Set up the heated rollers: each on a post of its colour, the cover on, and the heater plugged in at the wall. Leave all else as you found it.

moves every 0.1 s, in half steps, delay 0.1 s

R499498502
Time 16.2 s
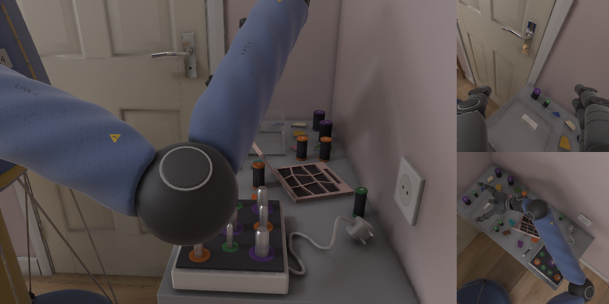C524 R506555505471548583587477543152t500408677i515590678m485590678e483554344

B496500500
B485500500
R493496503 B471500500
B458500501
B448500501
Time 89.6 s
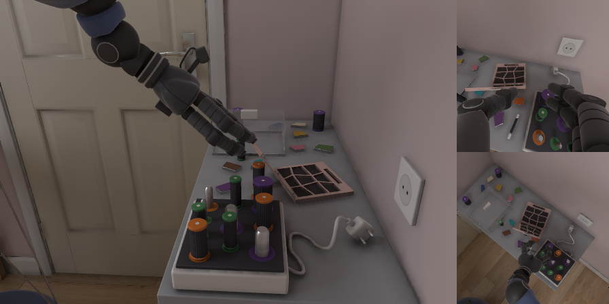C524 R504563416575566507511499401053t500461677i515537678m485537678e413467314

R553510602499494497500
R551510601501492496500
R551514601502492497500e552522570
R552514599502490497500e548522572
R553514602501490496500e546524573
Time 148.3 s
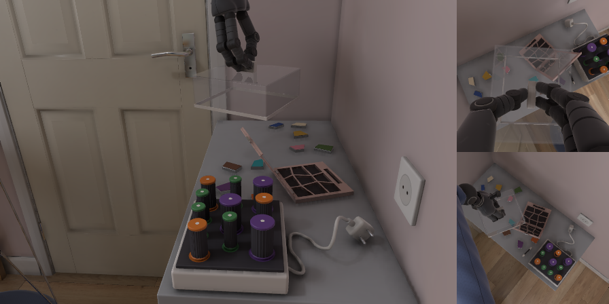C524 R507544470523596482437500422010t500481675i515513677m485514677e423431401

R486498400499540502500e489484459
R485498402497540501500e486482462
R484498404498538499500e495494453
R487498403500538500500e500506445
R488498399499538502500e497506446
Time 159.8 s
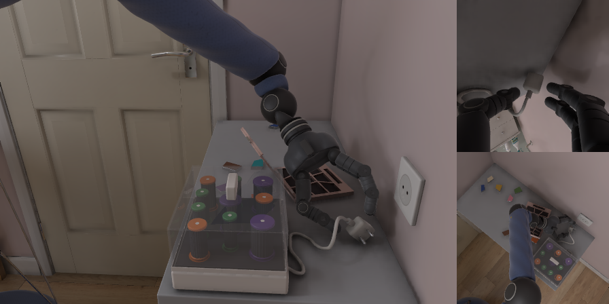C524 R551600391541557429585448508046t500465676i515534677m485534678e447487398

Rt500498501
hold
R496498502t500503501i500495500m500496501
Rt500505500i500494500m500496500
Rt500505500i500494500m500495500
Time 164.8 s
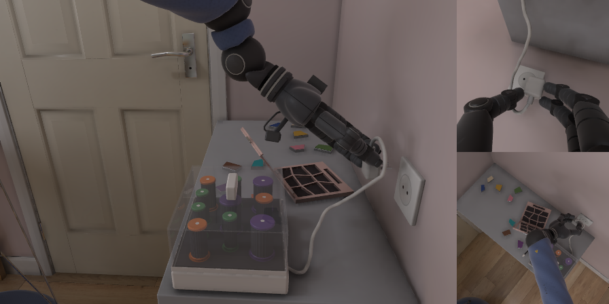C524 R554568390576557467517531594031t500472676i515529678m485523678e430468340

hold
hold
R498506489
R498516475
R497524465
R499522466
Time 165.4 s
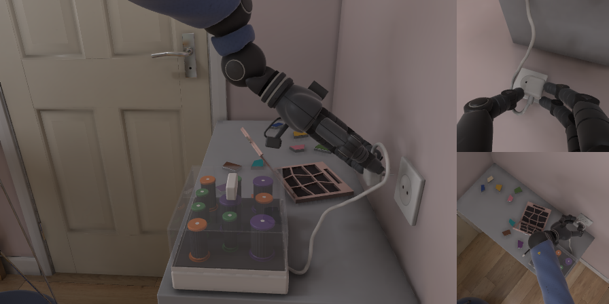C524 R554571386576557467518531594031t500472676i515529678m485523678e429470336

R506516476
R513508484e501528484
R509500494e502524489
hold
R498496503500498500500
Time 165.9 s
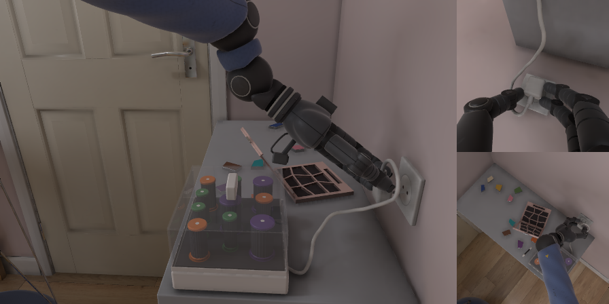C524 R556575381576557467517531594031t500472676i515529678m485523678e428474333

hold
hold
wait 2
R501496503
R503494502
R506494502
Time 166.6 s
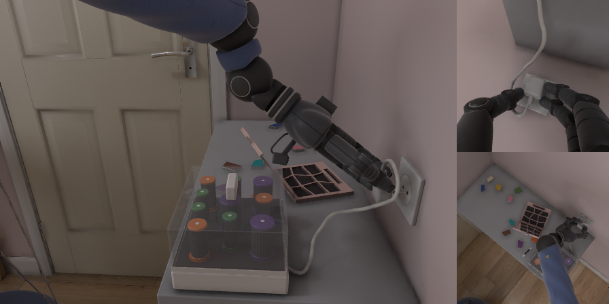C524 R556575381576557468517530594031t500472676i515529678m485523678e428474333

R507496500
R507496500
R509496501
R509494501
R509492501498500499500
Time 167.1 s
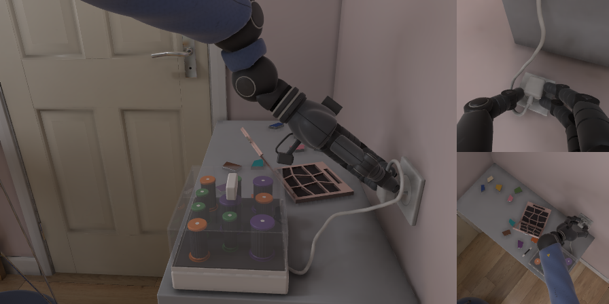C524 R559575381576557468517530594031t500472676i515529678m485523678e429475334

R509492501
R510494499
R510494499
R499496502500500500500
R497494501
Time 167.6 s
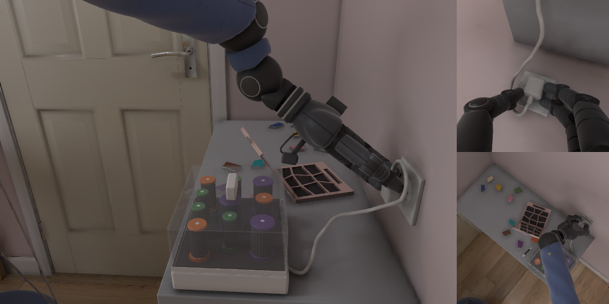C524 R560575381576557468516531594031t500472676i515529678m485523678e429475334

R497494501498500499500
hold
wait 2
Rt500529488i500474491m500475490
R496494502t500511497i500490498m500490497
R494494501t500499500i500501500m500501500
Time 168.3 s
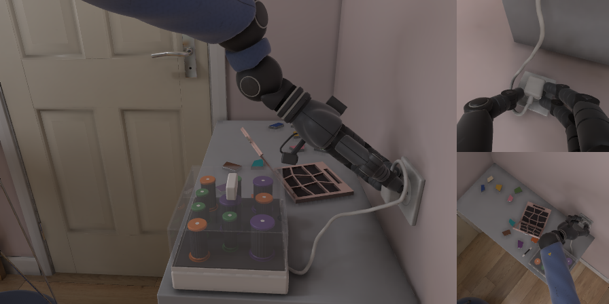C524 R560575381576557468516530594032t500472676i515529678m485523678e429475334

R492496502498502499500t500498500i500502500m500502500
R484502502t500497500i500502500m500503500
R478508505t500505499i500494498m500495498
R483508503t500520494i500482495m500483495
Rt500533486i500472491m500472490
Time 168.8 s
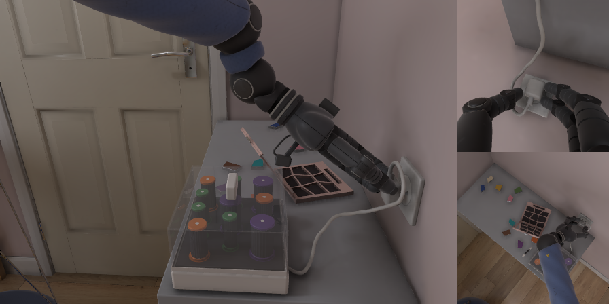C524 R557576381576557467517531594030t500473676i515526677m485525678e429476333

R501500503t500536483i500474490m500470488
Rt500536482i500473489m500469487
R502500501
R504500501
Ri500472489
R506500502
R512500500
R517500499
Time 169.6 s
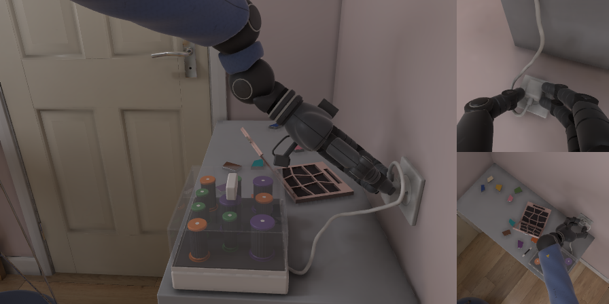C524 R557576381575557468517531594028t500474675i515526677m485523678e429476333

R523500498
R524502496
R528502497
R531502496
R527504496
